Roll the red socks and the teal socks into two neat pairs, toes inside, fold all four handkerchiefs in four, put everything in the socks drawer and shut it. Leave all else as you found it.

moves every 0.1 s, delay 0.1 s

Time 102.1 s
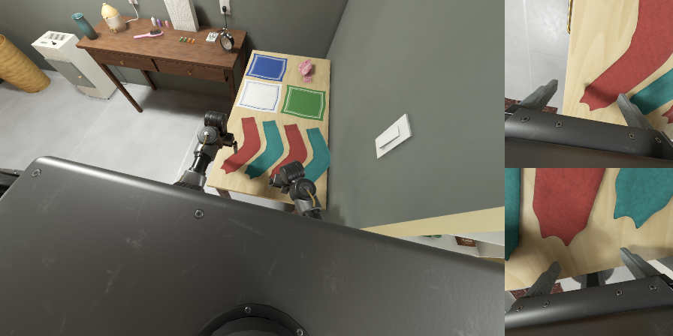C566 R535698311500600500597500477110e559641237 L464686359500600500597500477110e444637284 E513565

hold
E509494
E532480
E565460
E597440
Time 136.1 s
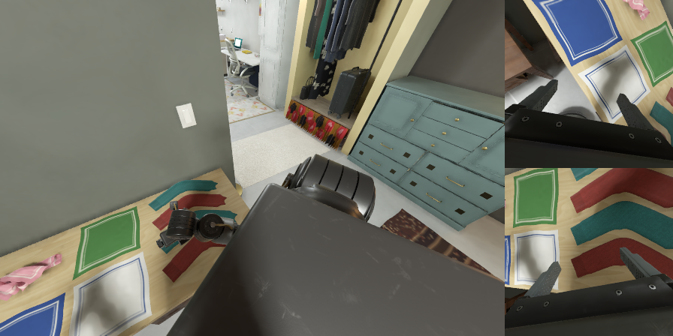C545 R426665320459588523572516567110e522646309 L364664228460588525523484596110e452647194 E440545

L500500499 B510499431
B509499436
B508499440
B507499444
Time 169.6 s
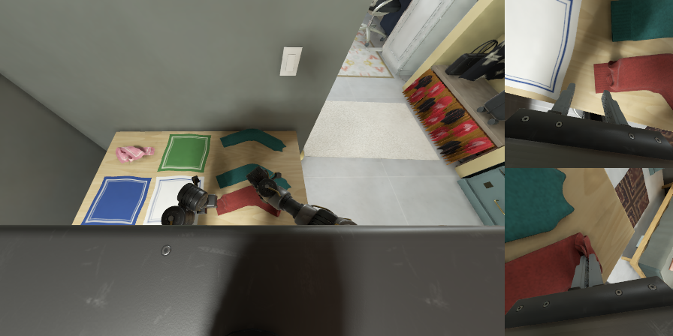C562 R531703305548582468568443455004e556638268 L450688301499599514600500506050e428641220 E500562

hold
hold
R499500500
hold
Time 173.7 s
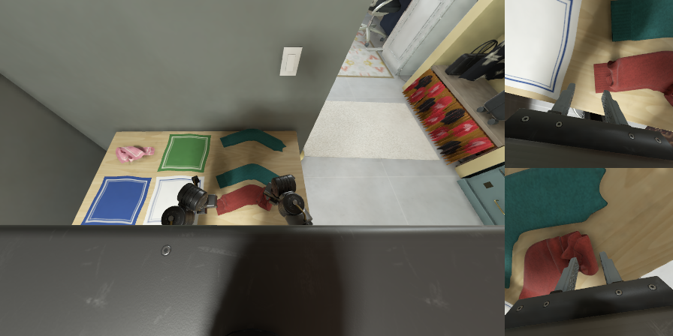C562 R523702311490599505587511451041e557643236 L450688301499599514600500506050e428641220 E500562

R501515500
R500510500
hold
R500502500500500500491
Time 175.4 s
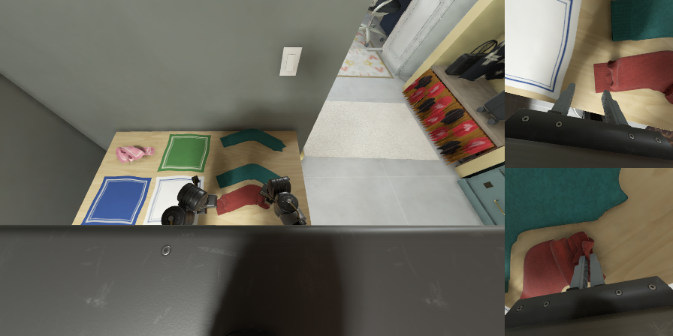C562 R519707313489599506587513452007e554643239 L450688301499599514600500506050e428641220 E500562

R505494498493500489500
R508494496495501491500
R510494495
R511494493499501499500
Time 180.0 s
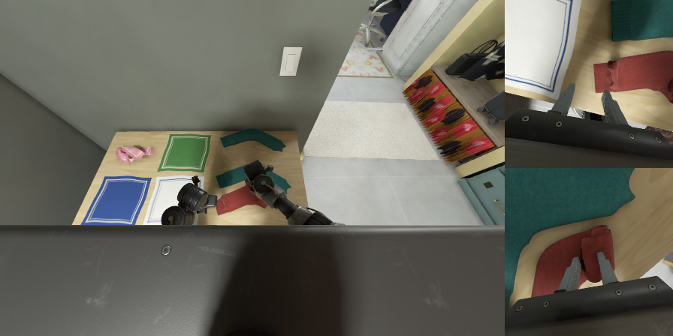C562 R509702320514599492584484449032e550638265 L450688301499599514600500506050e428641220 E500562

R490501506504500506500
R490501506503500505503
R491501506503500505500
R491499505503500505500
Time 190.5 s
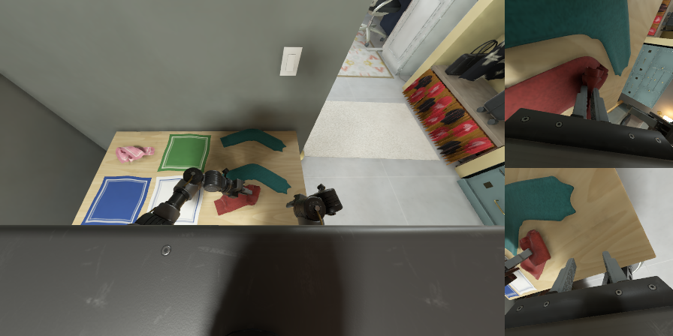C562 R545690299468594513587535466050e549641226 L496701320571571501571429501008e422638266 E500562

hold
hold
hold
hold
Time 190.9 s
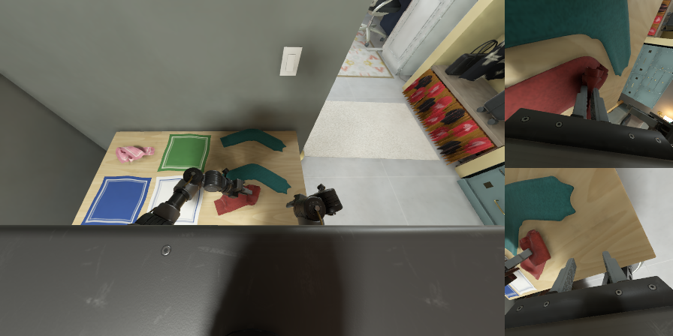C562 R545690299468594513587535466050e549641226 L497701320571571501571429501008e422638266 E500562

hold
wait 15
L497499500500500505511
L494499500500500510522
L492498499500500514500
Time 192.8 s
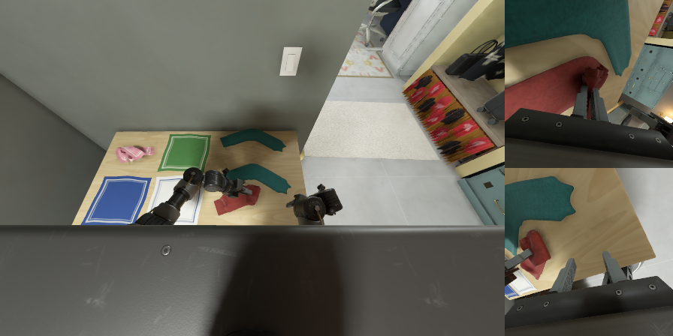C562 R545690299468594513587535466050e549641226 L496701320567574501574433501010e422638266 E500562

L491498499500500515500
L491499500500500515500
L491500500500500514500
L491500501500500513500
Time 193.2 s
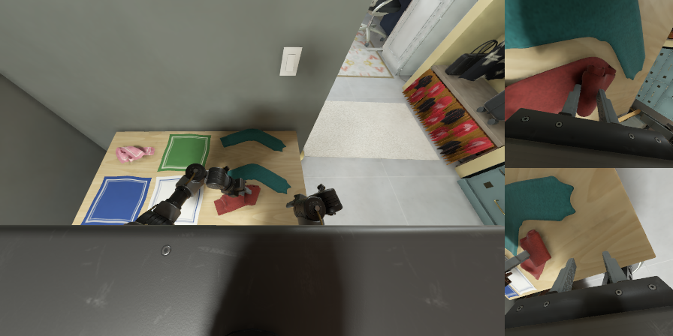C562 R545690299468594513587535466050e549641226 L492701320550586501586450501030e423637269 E500562

L490500500500500513500
L491499500499500513500
L491498500499500512509
L493494500500500511500e507495515
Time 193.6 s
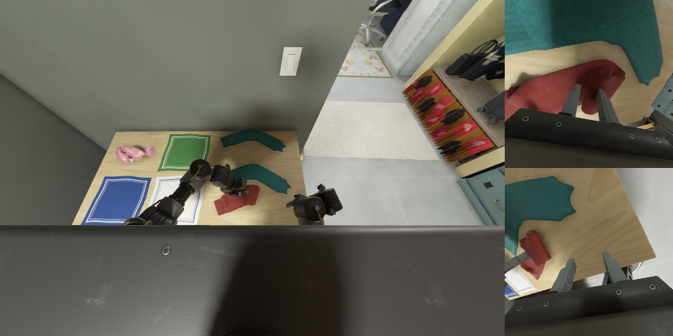C562 R545690299468594513587535466050e549641226 L488700320533594501594467501030e425636273 E500562

L496489500500501510500e501490523
L498484501500501509500e494481538
L497484501500500509500e484469553
L502487501501498507500e488470549
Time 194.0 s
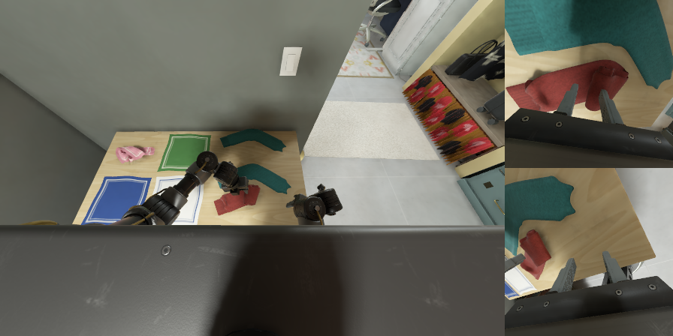C562 R545691299468594513587535466050e548641226 L486695321520598501598480500039e423629287 E500562

L511490503503496504503e502479532
L522490504505496502500e513488519
L525489504506496501500e517490516
L519491503505497501500e513493511
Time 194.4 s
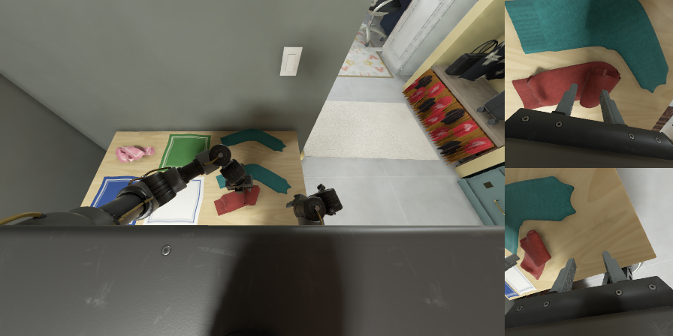C562 R545690299468594513587535466050e549641226 L492691322514599508599486504042e426622297 E500562

hold
hold
hold
hold
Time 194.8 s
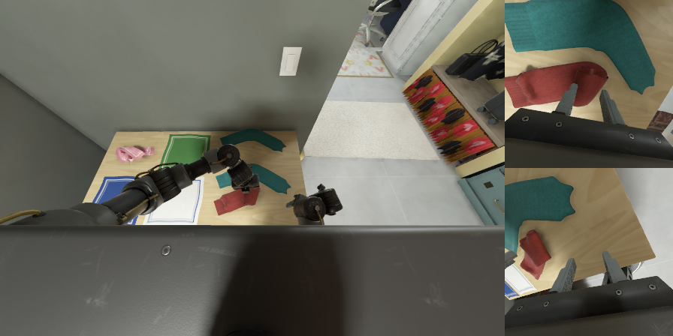C562 R545691299468594513587535466050e548641226 L495689322513598511599486506042e427622298 E500562

L504505498500504504500e511494508
L509510498500509508500e522489515
L510511498500511510500e530489513
L509511498500510511500
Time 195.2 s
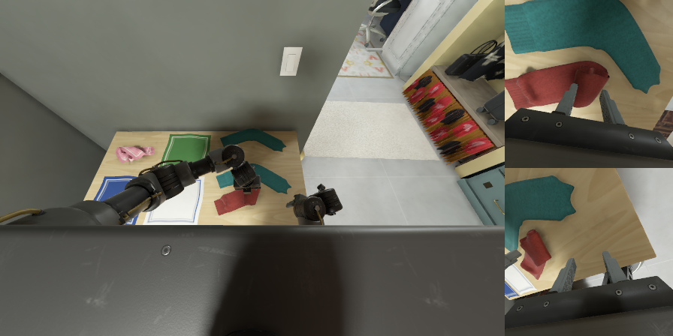C562 R545690299468594513587535466050e549641226 L498692322507599511600494498042e435618303 E500562

L509511497501510510500
L509512497501511510500
L509512497500511510500
L509512498500510510500
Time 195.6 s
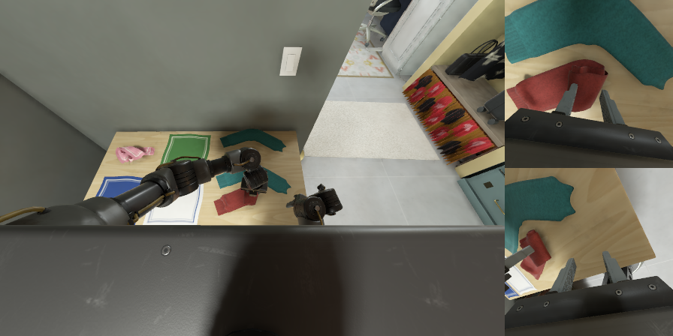C562 R545690299468594513587535466050e549641226 L501697321493599511598509482042e449616303 E500562

L506516500501506506500
L502519500
L499518499500500500500
L499512500
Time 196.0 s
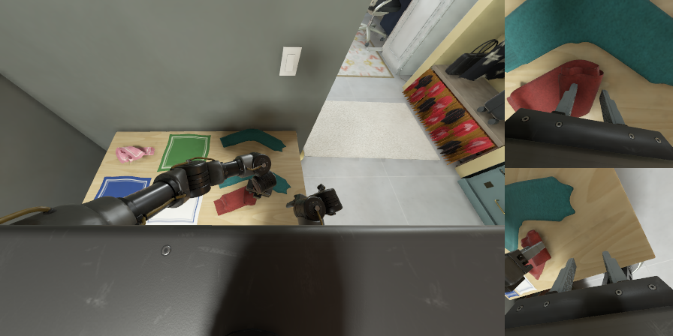C562 R545691299468594513587535466050e548641226 L503704321487598512596516475042e454616301 E500562

L500506500
L500503500500500500491
L498503500
L495503501500500499481
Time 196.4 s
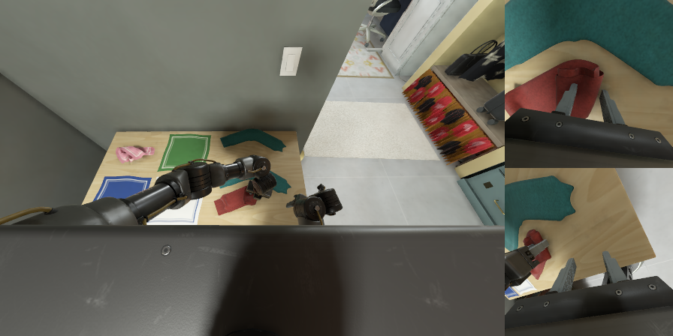C562 R545691299468594513587535466050e549641226 L503706321486598512595516475043e455616301 E500562

L494502501
L495503500500500499490
L494504501
L494504500499500499492
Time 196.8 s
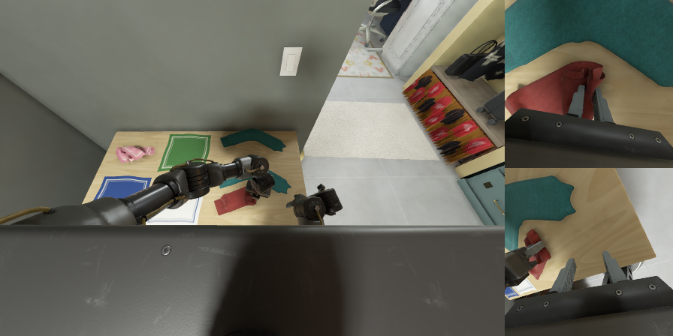C562 R545690299468594513587535466050e549641226 L502706322486598513595517475015e453617302 E500562

L493504501499499499492
L493504501
L494504501500500500500
hold
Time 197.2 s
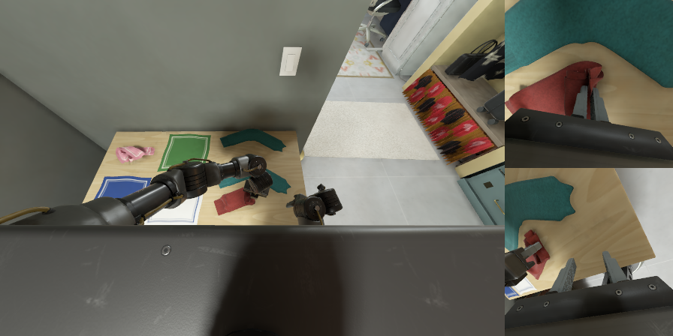C562 R545690299468594513587535466050e548641226 L500706322487598512596516476008e450617302 E500562

hold
hold
L496499499499500496500
L495494499498500492500
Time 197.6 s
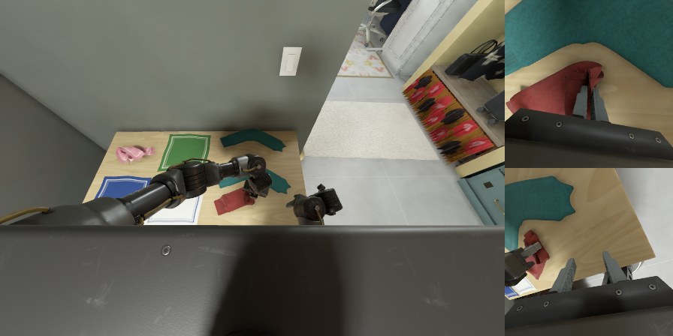C562 R545691299468594513587535466050e548641226 L499705322488598512596515475008e448617303 E500562

L495491499497500489500
L496489499497499489500
L494489498497496489500
L493490497497492489500
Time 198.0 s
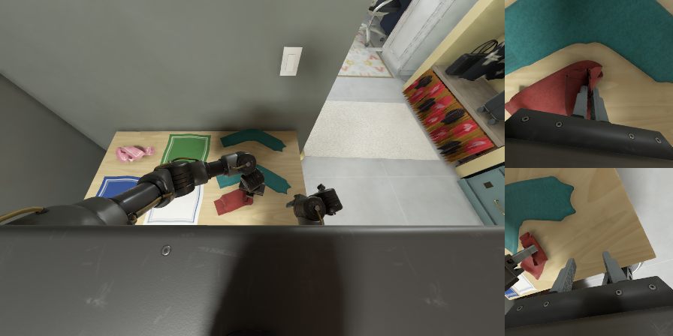C562 R545690299468594513587535466050e549641226 L498701321502600509597500476008e436618303 E500562

L492492497497490489500
L491492497497490489500
L490491497497491489500
L491492497498491489500
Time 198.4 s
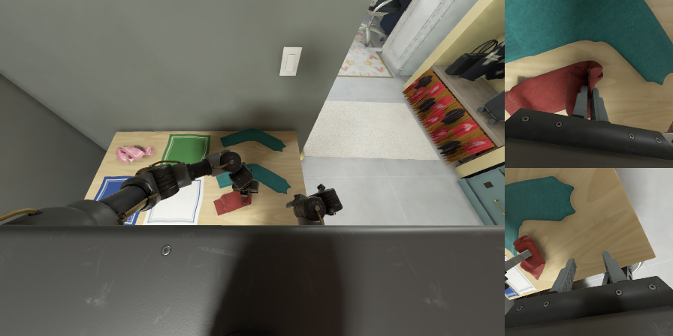C562 R545690299468594513587535466050e549641226 L494698320516598506598484490007e422620299 E500562

L490496497498489488500
L488499495499488486500
L486500495500488485500
L486500495500488485500
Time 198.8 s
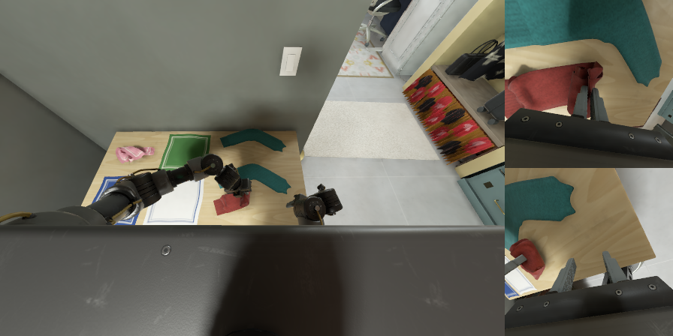C562 R545691299468594513587535466050e548641226 L490696318533594508594467505007e406623289 E500562

L486500496500488485500
L487500496501488486500
L488503496502489487500
L489506496503490488500
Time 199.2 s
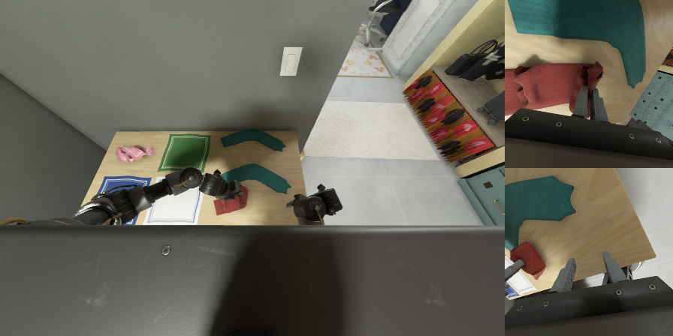C562 R545690299468594513587535466050e549641226 L484696317549586515583449521007e393625276 E500562

L488508496503490489500
L488508496503491489500
L488508496503491489500
L489507497503491490500
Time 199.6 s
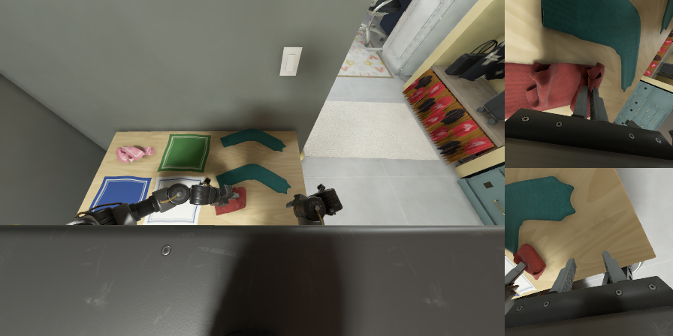C562 R545690299468594513587535466050e549641226 L479699315560576526570435529007e387626263 E500562

L494504498
L498502499501498498500
hold
L500501500
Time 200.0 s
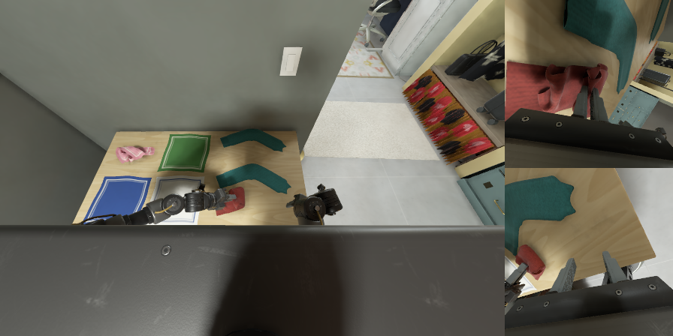C562 R545690299468594513587535466050e549641226 L477701315563571532564430531007e385627259 E500562

hold
hold
hold
hold
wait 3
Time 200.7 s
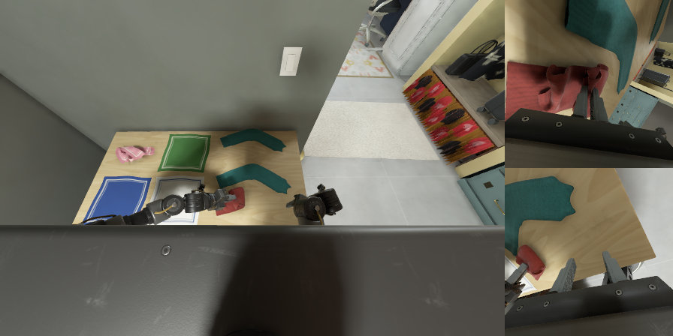C562 R545690299468594513587535466050e549641226 L477701314563571532564430532007e385627259 E500562

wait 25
L497499499498500504512
L495499497496500509523
L493498497494500512500
L493498496493500514500
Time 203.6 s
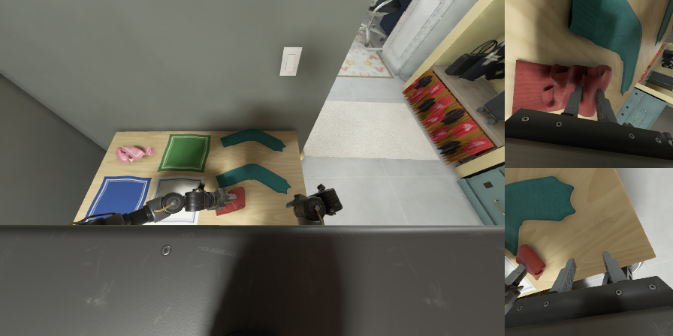C562 R545690299468594513587535466050e549641226 L475701313555579528570438535030e385626261 E500562

L492498496493500514500
L492500496493500512500e505497520
L492500496494500511500e507497520
L492500496494500512500
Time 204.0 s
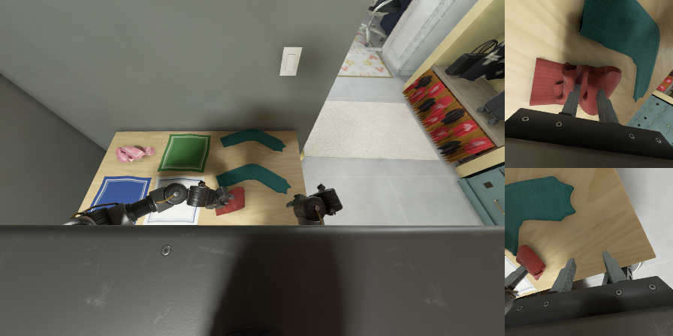C562 R545690299468594513587535466050e549641226 L471700312540590520580455540030e387625269 E500562

L492500496494500512503
L492498496494500512509
L493487495492500514500
L495476497492501515500e529491544
